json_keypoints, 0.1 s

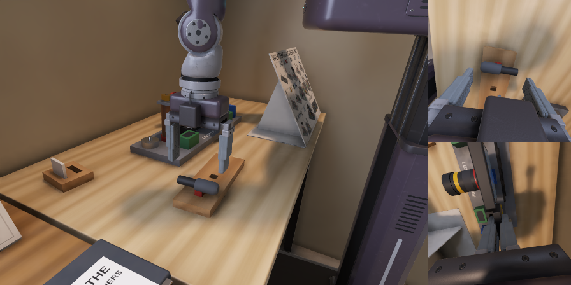R 458 -83 206, 0 0 -100, 100 -8 0, 10. L 278 314 97, -1 1 -100, 100 -1 -1, 94. Base. Camera 89 729 331, 33 -86 -40, -93 -37 5
{"right": {"points": [458.5, -83.9, 326.2, 443.4, -82.2, 206.2, 473.6, -84.6, 206.2]}, "left": {"points": [278.3, 312.8, 217.2, 334.4, 314.1, 97.0, 220.8, 314.9, 97.6]}, "base": [0.0, 0.0, 0.000]}

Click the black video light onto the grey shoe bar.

{"right": {"points": [458.2, -84.1, 323.8, 448.5, -82.7, 203.8, 468.5, -84.3, 203.8]}, "left": {"points": [278.7, 312.9, 217.0, 335.0, 314.1, 96.7, 221.1, 314.9, 97.4]}, "base": [-0.1, 0.1, 0.000]}
